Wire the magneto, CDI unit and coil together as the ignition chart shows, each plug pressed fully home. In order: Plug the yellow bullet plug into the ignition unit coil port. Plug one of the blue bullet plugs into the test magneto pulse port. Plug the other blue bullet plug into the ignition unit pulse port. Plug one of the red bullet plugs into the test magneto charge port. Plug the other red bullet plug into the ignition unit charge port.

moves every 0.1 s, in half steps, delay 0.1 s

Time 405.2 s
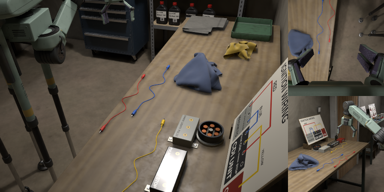C535 R465605543509598484404513524120e401590604

hold
Re512510502
Re528528506
Re540538508
Re530528505
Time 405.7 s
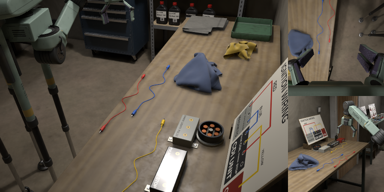C535 R465605543509598483404513524120e404593604

hold
hold
hold
B498502493
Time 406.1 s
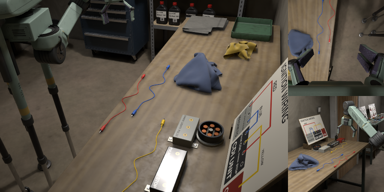C535 R465605543509598483404513524120e407597605

B493507479
B487513462
B483518449
B480522440
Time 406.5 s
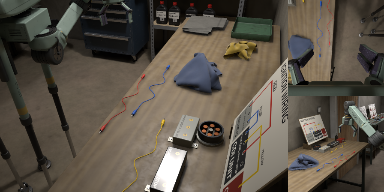C535 R464605537508598483406513530120e409597603

B479523437
B481521441
B484518447
B488513462
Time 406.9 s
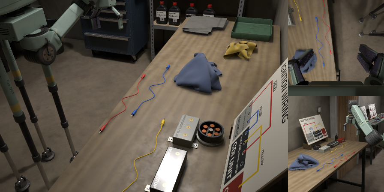C535 R454605521505598482414513549120e414597597

B493507479
hold
hold
hold
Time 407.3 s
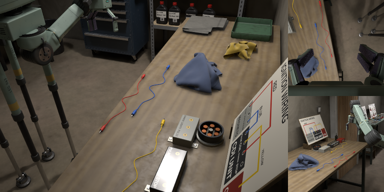C535 R451605517504598482417513554120e416597594

hold
hold
hold
R504502499
R510506499500498497500
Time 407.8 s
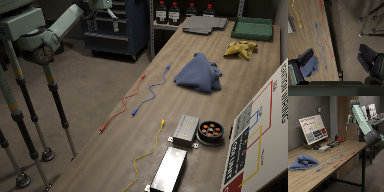C535 R451605517504598481416513553120e416597594

R517510499500498494500
R523512496499498493500
R532516494501498492500
R539520493501496489500
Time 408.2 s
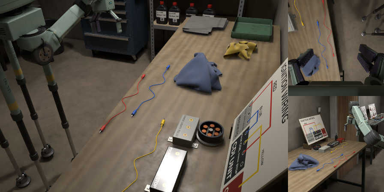C535 R456607516508598481416517552120e416598594

R546524493501496486500
R553528492501496483500e517522496
R559528492502496480500e520526496
R563530491502496477500e517524496
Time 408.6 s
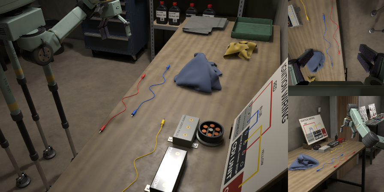C535 R466613515519597483417525550120e419601594

R568532490503496476500e519524495
R572534486504498473500e520528493
R576534485505500472500e520528493
R578534484505500469500e522532492
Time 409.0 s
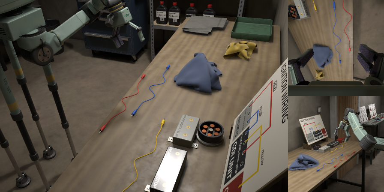C535 R481620513536592486422538549120e424606592

R580532480506502466500e524536491
R579530475507504465500e524536488
R575528471507506462500e524538485
R573524465508510459500e522542486
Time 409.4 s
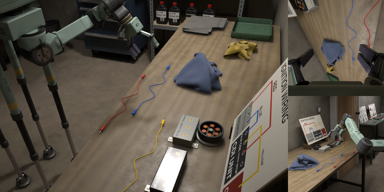C535 R499627508557582490434553553120e429613590

R567520459509512458500e523540483
R562516450511514457500e526544478
R553512442512518456500e525544477
R541508434514520454500e523548478
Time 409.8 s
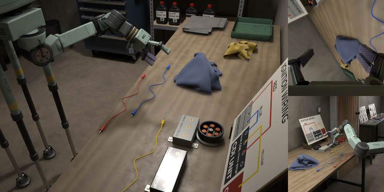C535 R512631500575565489454564562120e435622586

R531504425513524453500e522548476
R517500415511526451500
R501496405513528450500
R486488402514530449500e516552473
